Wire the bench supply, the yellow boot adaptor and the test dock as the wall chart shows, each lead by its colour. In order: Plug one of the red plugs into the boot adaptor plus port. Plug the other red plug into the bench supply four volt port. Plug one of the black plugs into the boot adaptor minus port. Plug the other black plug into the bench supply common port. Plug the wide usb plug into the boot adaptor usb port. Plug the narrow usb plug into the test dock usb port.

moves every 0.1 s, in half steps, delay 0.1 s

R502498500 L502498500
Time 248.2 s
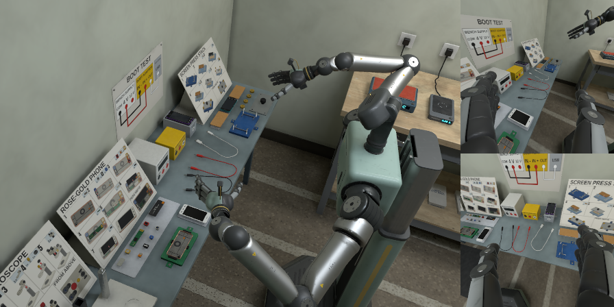C543 R575776650417556503506503600126t500425645i523574647m500574647r477574647e711737650 L517785510496521598600502504126t500576645i523426647m500426647r477426647e582806414

B504500498
B514499493
B527497487
L493504503 B538496481
B547495476
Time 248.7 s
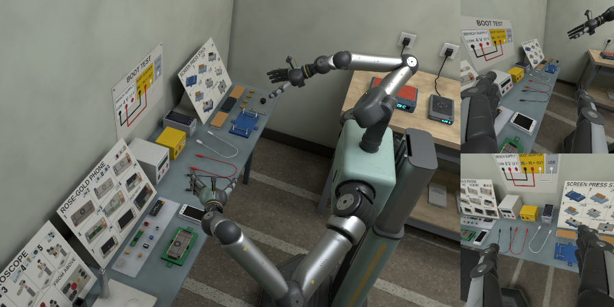C543 R572775654417556506509503600126t500425645i523574647m500574647r477574647e707737651 L510785516498521598600502501126t500576645i523426647m500426647r477426647e574806418

B554494473
B555494472
B554495473
B549495475
B541496479
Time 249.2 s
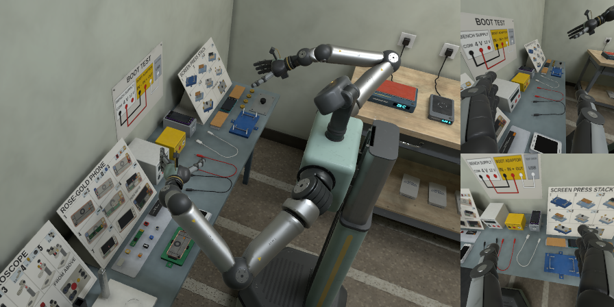C543 R557776672418556513518503598126t500425645i523574647m500574647r477574647e692737655 L483785540508521598600501492126t500576645i523426647m500426647r477426647e536806436

B529497485
R509496495 B516498492
hold
hold
hold
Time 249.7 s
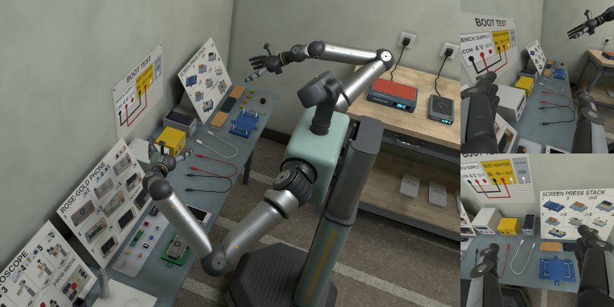C543 R552776680419556517523503597126t500425645i523574647m500574647r477574647e686737657 L471785552512521597599502487126t500576645i523426647m500426647r477426647e519806446

hold
hold
hold
hold
hold
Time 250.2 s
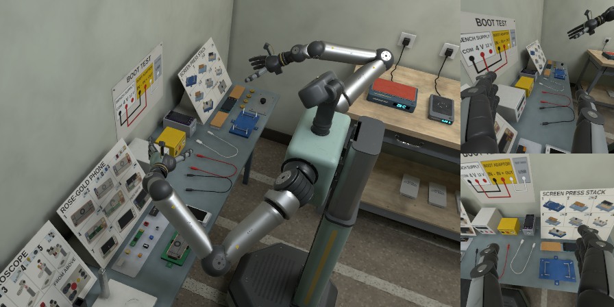C543 R551776680419556517523503597126t500425645i523574647m500574647r477574647e685737658 L471785552512521597599501487126t500576645i523426647m500426647r477426647e519806447

hold
hold
Ri500502499r500502499
Ri500509496r500509496
Ri500514493r500514493
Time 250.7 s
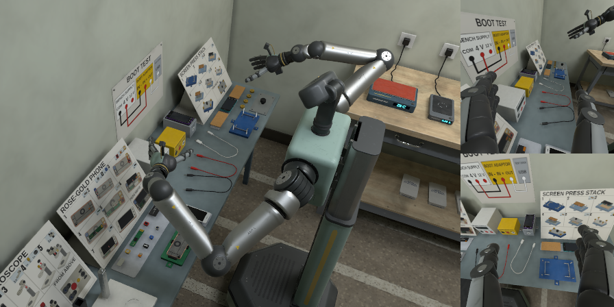C543 R551776680419556517523503597126t500425645i523575646m500574647r477575646e685737658 L471785552512521597599501487126t500576645i523426647m500426647r477426647e519806446

Ri500522487r500522487
hold
Ri500513491r500513491
Ri500508493r500508493
Ri500506496r500506496
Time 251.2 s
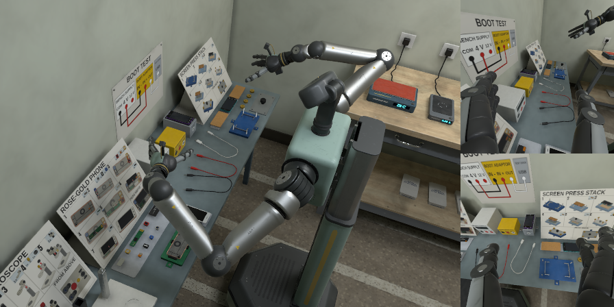C543 R551776680419556517523503597126t500424645i523598633m500574647r477598633e685737658 L471785552512521597599502487126t500576645i523426647m500426647r477426647e519806447

hold
Li500499500r500499500
Li500492496r500492496
Li500484492r500484492
Li500481489r500481489
Li500485491r500485491
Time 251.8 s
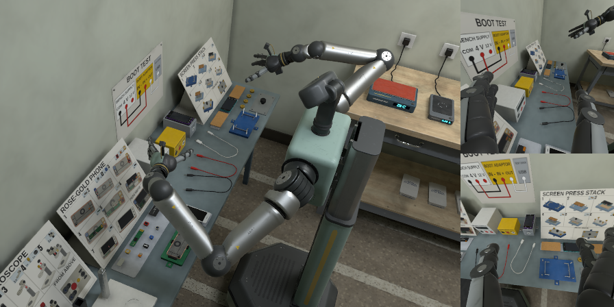C543 R551776680419556517523503597126t500424645i523603629m500574647r477603629e685737658 L471785552512521597599502487126t500576645i523422645m500426647r477422645e519806447

Li500487491r500487491
Li500490493r500490493
hold
hold
R502496498t500503500m500497500 Lt500497500i500498498m500503500r500498498
R502494498t500506500m500494500 Lt500493500i500498498m500507500r500498498
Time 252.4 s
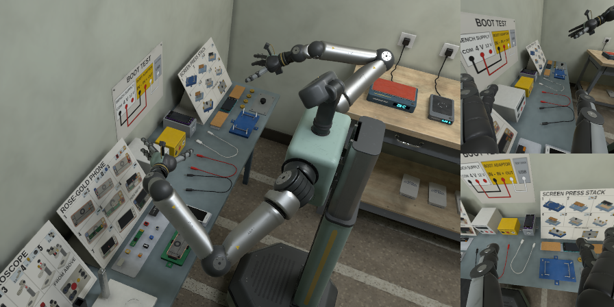C543 R551776680419556517523503597126t500424645i523603629m500574647r477603629e685737658 L471785552512521597599502487126t500576645i523399631m500426647r477399631e519806447

R502494500t500509500m500491500 Lt500491500m500510500
Rt500511500m500490500 Lt500489500m500510500
Rt500510500m500490500 Lt500490500m500510500
Rt500508499m500489499 Lt500492500m500510500
Rt500506499m500489499 Lt500494500m500511500
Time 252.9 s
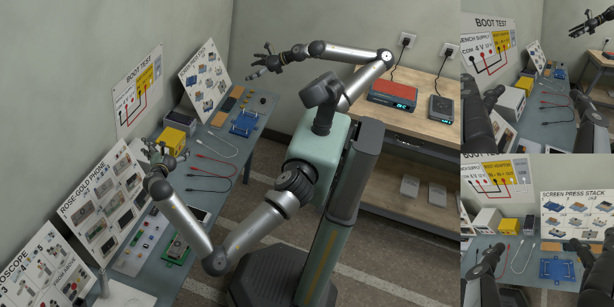C543 R551775680419556517523503597106t500437646i523603629m500561647r477603629e685737658 L471785552512521597599502487106t500563646i523400631m500439647r477400631e519806447

Rt500506500m500489500 Lt500494500m500511500
R504498499t500506500m500490500 L504498499t500494499m500511499
Rt500508500m500489495 L504496499t500493499m500511494
Rt500509500m500489490 Lt500492499m500512489
R502498498t500509500m500489487 Lt500492499m500511486
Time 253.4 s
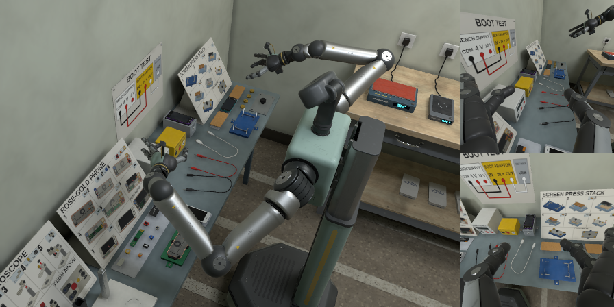C543 R552775680419556517523503597081t500445645i523603629m500544646r477603629e685737658 L471785552512521597599501487080t500554645i523400631m500456645r477400631e519806446

Rt500509497m500490489 Lt500491497m500510489
Rt500509494m500490493 Lt500491494m500510494
Rt500509491m500490497 Lt500491491m500510498
Rt500509488m500491499 Lt500490488m500510500
R502500500498500502500t500509489m500490500 Lt500490489m500511500
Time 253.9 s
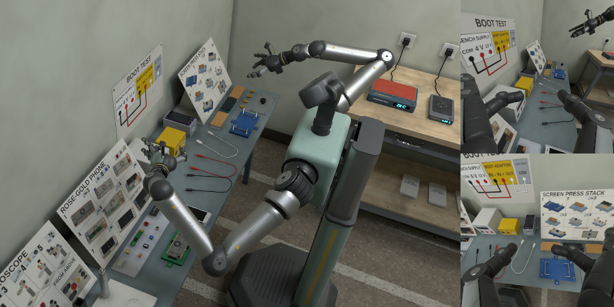C543 R552775680419556517523503597050t500459640i523603629m500527631r477603629e685737658 L471785552512521597599501487050t500541640i523400631m500473631r477400631e519806446

R500504502496502501500t500509492m500495500 Lt500490493m500505500
R495508503491502503500t500508496m500495500e493516519 Lt500492497m500505500
R491514503490502502500t500507499m500497500e492526529 Lt500494499
R489518504485502504500t500506501m500497500e489530531 Lt500494500
R485524504483504504500t500507501e484534536 Lt500493500
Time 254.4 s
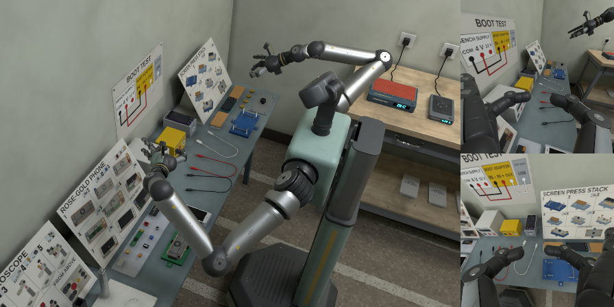C543 R550777681418556515524509597028t500472628i523603629m500518631r477603629e685740661 L471785552512521597599502487026t500528629i523400631m500483631r477400631e519806446

R480528501479504503500t500505500e482538542
R474534496477502503500t500505500e475546547 Lt500495500
R471540494475502502500t500505500e468550548 Lt500496500
R466546487474502500500t500500499m500499499e462552551 Lt500501500m500501499
R459550480474500500500t500502498i500498502m500495498r500498502e452552551 Lt500499499i500499499m500504498r500499499
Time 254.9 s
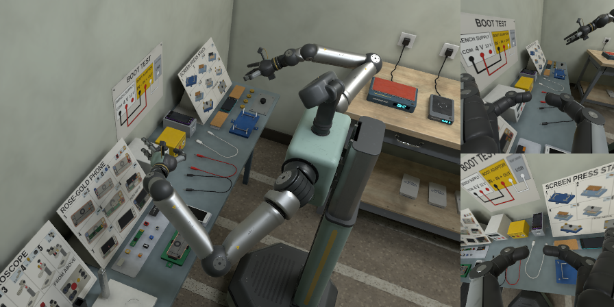C543 R544786681417555506526529592019t500479630i523603629m500516631r477603629e679751672 L471785552512521597599501487018t500520629i523400631m500484631r477400631e519806446

R454554473474500498500t500501500i500500501m500500499r500500501e442556552 Lt500499500i500498498m500500499r500498498
R451558462475498494500t500502500m500499500e431558552 Lt500498500m500501500
R446558453475496490500m500502501e423548551 Lt500497500i500496496m500498501r500496496
R446562443477494488500m500502501e414542546 Lt500498500
R445566433480494487500t500501500i500502498r500502498e407540542
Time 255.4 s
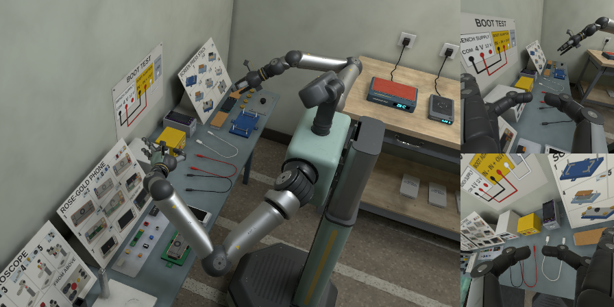C543 R530801672419558490526551582016t500481629i523601630m500514630r477601630e663766686 L471785552512521597599502487016t500519629i523400632m500485630r477400632e519806446

R446562427484492485500i500502498r500502498 Li500497498r500497498
R451564422487490482500e392528530 Le498500502
R456564418491490480500e389522522
R460560419497490479500e386510515
R468564418501488478500e384500507 Le498498502
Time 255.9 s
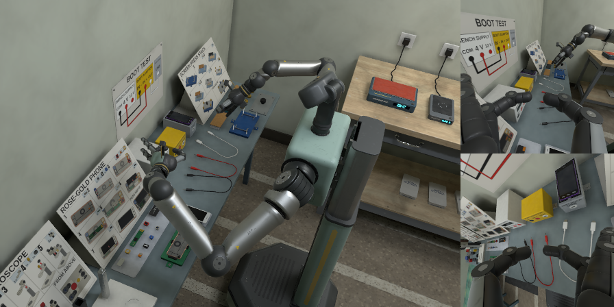C543 R515820652430567474528558576016t500482629i523601631m500516630r477601631e636774695 L471785552512521597599501487016t500518629i523398630m500484631r477398630e519806446

R475558425507488479500i500503497r500503497e387492499
R482556433511490479500e390486489 Le498500502
R487552441513492480500e396478482
R491550450517492482500e400470477
R494546463521492485500e407468472
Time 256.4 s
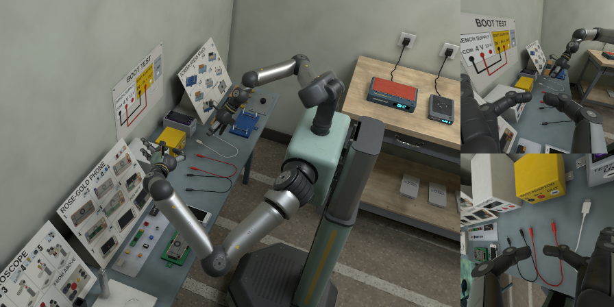C543 R508837633448581473531547582016t500482629i523601631m500516630r477601631e606772695 L471785552512521597599501487016t500518629i523398629m500484631r477398629e519805446

R496542475522492485500e412468466
R498536484524494487500e417464461
R499532494526496490500e427466461
R498524502526496492500e437468462
R499518506523496493500e447468464
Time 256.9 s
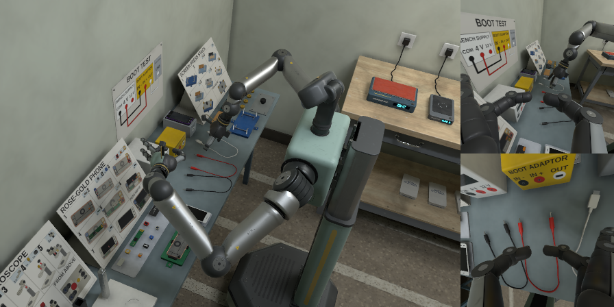C543 R506849627461592489531524592016t500482629i523601631m500516630r477601631e584762686 L471785552512521597599501487016t500518629i523398629m500484631r477398629e519806446

R498514510523498495500e451468462
R498510514521498497500e461472466
R498506514516498498500e470478471
R496504514514498498500e475482476
R498502512512500500500e479484479
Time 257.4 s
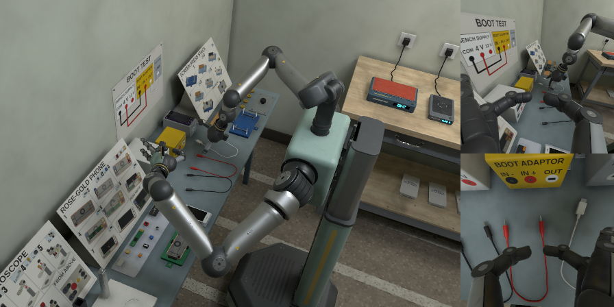C543 R505853629466594505529506596016t500482629i523601631m500516630r477601631e572754677 L471785552512521597599501487016t500518629i523398629m500484631r477398629e519806446

R501500506508500499500
R502498502
hold
hold
hold
hold
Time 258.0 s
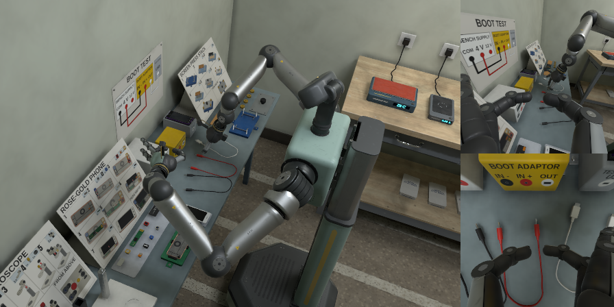C543 R505853632467594512529498596016t500482629i523601631m500516630r477601631e569752674 L471785552512521597599501487016t500518629i523398629m500484631r477398629e519806446

R500514502
R499530504500498502500
R497548506500496502500
R495558505500494502500
R499554504
R502542502
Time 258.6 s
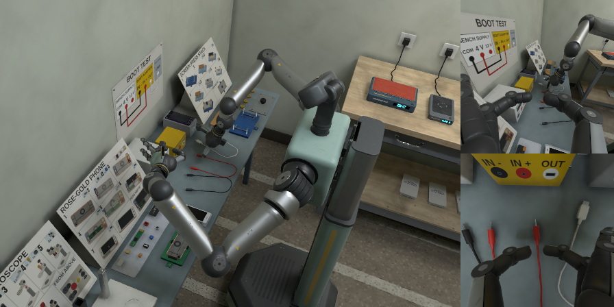C543 R504861632466593511527498596016t500482629i523601631m500516630r477601631e568759675 L471785552512521597599501487016t500518629i523398629m500484631r477398629e519806446

R502528500
R502518500
R502510500r500501499
Rr500499501
hold
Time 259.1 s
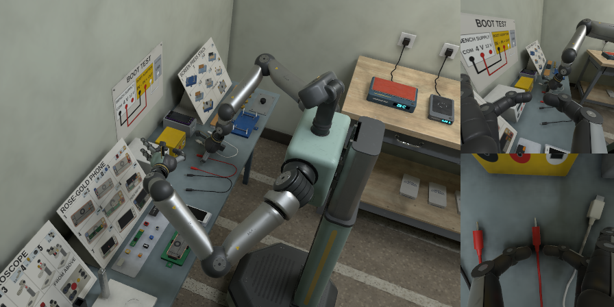C543 R503870632466593512526497597016t500482629i523601631m500516630r477603629e566763674 L471785552512521597599502487016t500518629i523398629m500484631r477398629e519806446

Rt500501500i500502498m500498500r500499500
Rt500504500m500495500
hold
Rt500504501m500495500
Rt500503501m500495500
Rt500503501m500495500
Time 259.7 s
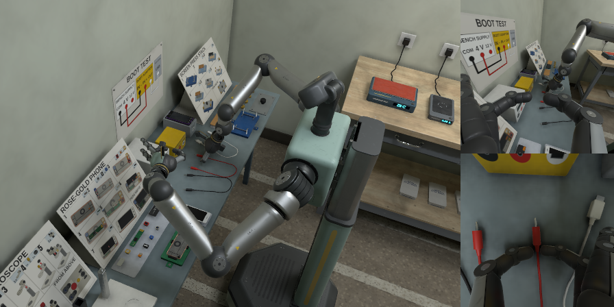C543 R503870632466593512526497597008t500486628i523600632m500511631r477603629e565763674 L471785552512521597599501487016t500518629i523398629m500484631r477398629e519806446

Rt500503500m500495500
Rt500504500m500495500
Rt500500499m500498499
Rt500503498i500501499m500494496r500498502
Rt500506497i500497502m500490494r500495505
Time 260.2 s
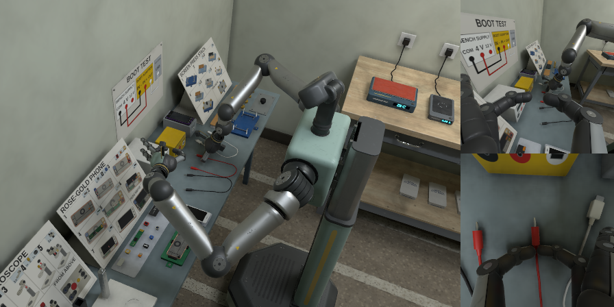C543 R503870632466593512526497597001t500488629i523600632m500507631r477602629e566763674 L471785552512521597599502487016t500518629i523398629m500484631r477398629e519806446

Rt500507497i500494505m500489494r500491507
Ri500494505
Ri500495503r500493506
Ri500496503r500494505
Ri500497502
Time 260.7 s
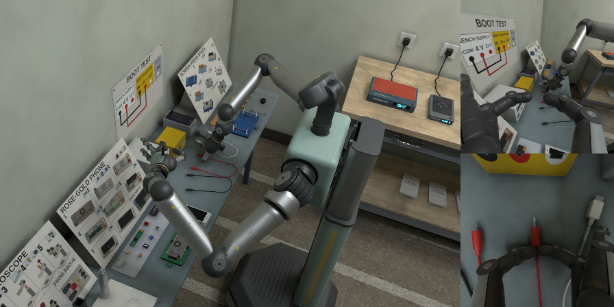C543 R503870633466593512526497597000t500489629i523592638m500506631r477602629e565763674 L471785552512521597599502487016t500518629i523398629m500484631r477398629e519806446

Ri500495503m500489493
R504502501i500498501
R504484501i500498501
R502462500i500497501
R492434501498502502500t500506497i500496502m500491494r500494505e510458500
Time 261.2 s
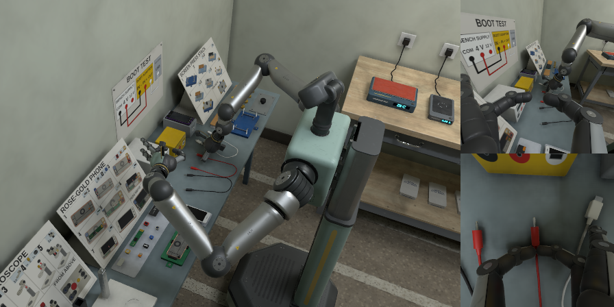C543 R503869633466593512525497597000t500489629i523587641m500506631r477600631e566762674 L471785552512521597599501487016t500518629i523398629m500484631r477398629e519806446

R478420497498506500500t500504498i500496502m500494496r500494505
R451452490498512498500t500503498i500497502m500495497r500493505
R429500487498518498500i500498501r500494504
R445528492500514498500r500497502
R478534497i500501499m500494496r500497502
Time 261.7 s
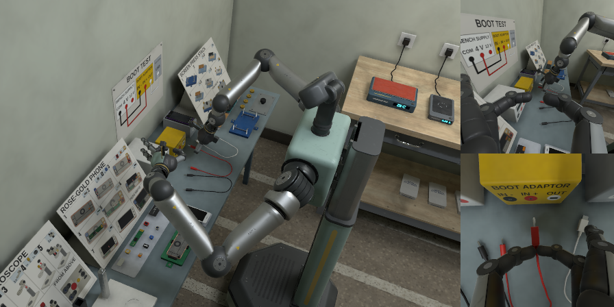C543 R495856631467594512532499595000t500489629i523582643m500506631r477591638e562756669 L472785552512521597599502487016t500518629i523398629m500484631r477398629e519806446

R500520500500502500500i500501499m500494497r500497502
R504504503r500498501
R504498503500500502500i500501499
Ri500502499
R502500500r500499500
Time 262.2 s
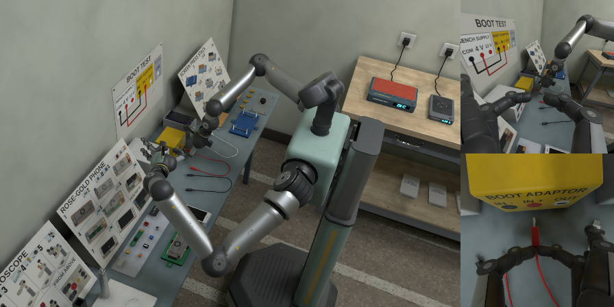C543 R490862631469594514537498593000t500489629i523582643m500506631r477587641e559759666 L472785552512521597599502487016t500518629i523398629m500484631r477398629e519806446

hold
Rr500498501
hold
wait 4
R499498504499500496500
R495498505497500493500
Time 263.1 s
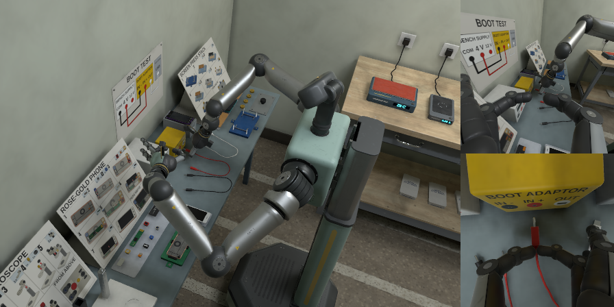C543 R490862631469594514536498593000t500489629i523584642m500506631r477585642e559759666 L471785552512521597599501487016t500518629i523398629m500484631r477398629e519806446

R491500505497498491500
R493500507497498491500
R493500507497498491500
R493500507495500491500
R491498505
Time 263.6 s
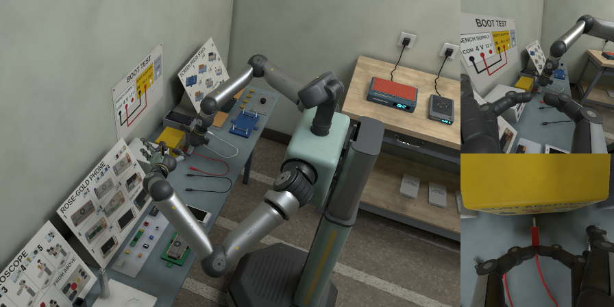C543 R487862632476597511535498594000t500489629i523584642m500506631r477585642e557759664 L471785552512521597599501487016t500518629i523398629m500484631r477398629e519806446

R491498505
R491498505500498500500
R491498505
R489498506
R487498508r500499500
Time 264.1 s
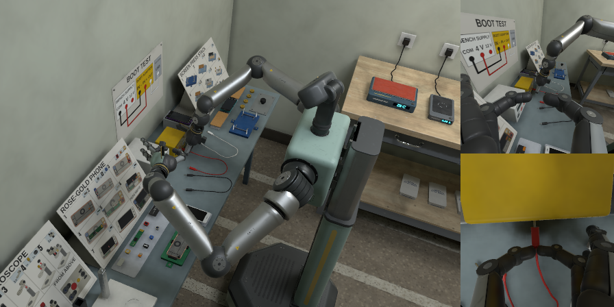C543 R485862633478597509534498594000t500489629i523584642m500506631r477585642e556760663 L471785552512521597599502487016t500518629i523398629m500484631r477398629e519806446

R485496508t500504498i500498501m500493496r500497501
R487496508t500505497i500496502m500492495r500496502
R485496508i500495502m500491494r500496502
R485496508t500506497i500496502m500490494r500496502
R484494510t500507496i500497501m500489493
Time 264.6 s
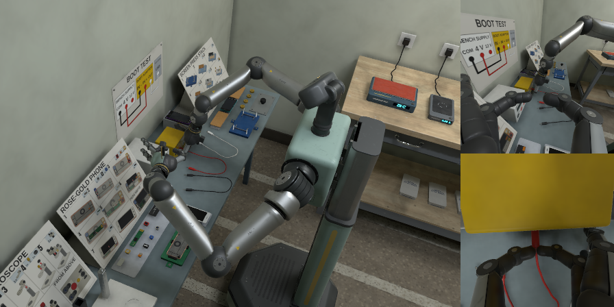C543 R483863634479597509534498594000t500489629i523581643m500506631r477581643e555760662 L472785552512521597599502487016t500518629i523398629m500484631r477398629e519806446

R489496508i500498501r500498501
hold
hold
hold
R495498503t500506497i500502499m500491494r500502499
R500498502500500502500t500501499i500511494m500498497r500511494
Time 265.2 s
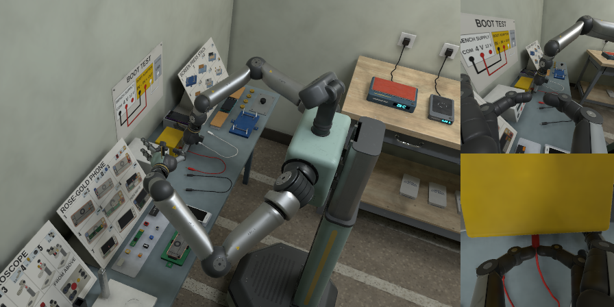C543 R482862634479597509534498594000t500489629i523578645m500507631r477578645e555760662 L472785552512521597599502487016t500518629i523398629m500484631r477398629e519806446

R502498502t500496500i500517490m500506499r500521487
R502498502500500500500t500493501i500519488m500509500r500517489
Rt500493501i500516489m500510501r500512491
Rt500494501m500506501r500508494
Rt500498500m500502500r500505496
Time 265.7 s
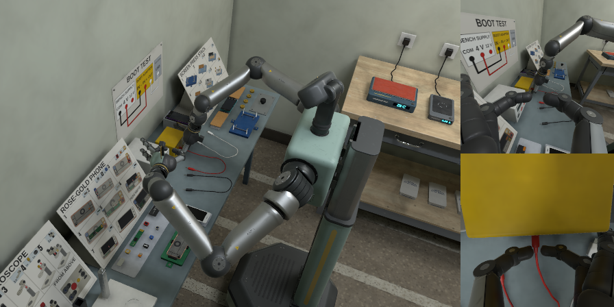C543 R482862635478597509534499594012t500484629i523598633m500514631r477597633e555760662 L471785552512521597599501487016t500518629i523398629m500484631r477398629e519806446

hold
hold
R504498503
hold
hold
hold
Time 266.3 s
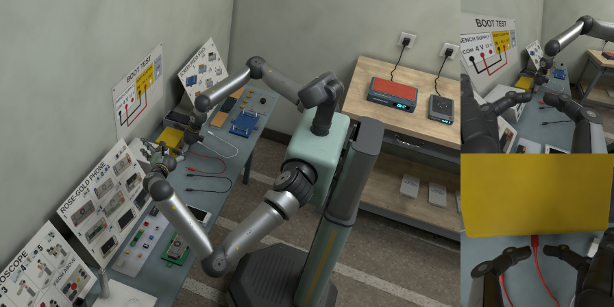C543 R482862635478597509534499594016t500482629i523603629m500516631r477602629e555760662 L471785552512521597599501487016t500518629i523398629m500484631r477398629e519806446

R502484500 L506508489
R505468497 L510520475
R517462478501502504500 L515536458
R531466458503502507500 L517548442
R542484440503502509500 L520556432
R549506429504504511500e487496482 L521560428
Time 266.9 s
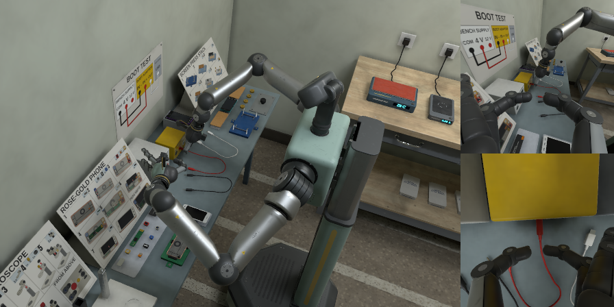C543 R484856631477597510535499594016t500482629i523603629m500516631r477602629e557756663 L473791545512521597599502487016t500518629i523398629m500484631r477398629e527807439

R549516429504504511500e478504472 L519560428
R544514436503504509500e478508472 L519560428
R533510454501504506500e482506475 L521562430
R522506473501502504500 L521562430
R512502486 L520556434
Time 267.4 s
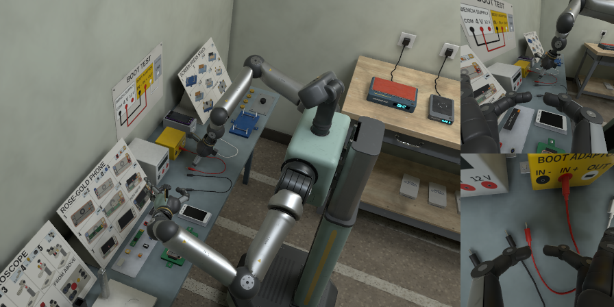C543 R496858612468594515538498592016t500482629i523603629m500516631r477602629e552756657 L478810523512521597599502488016t500518629i523398629m500484631r477398629e542805428

L519548442
R502500498 L515536456
L510524471
L506512487
hold
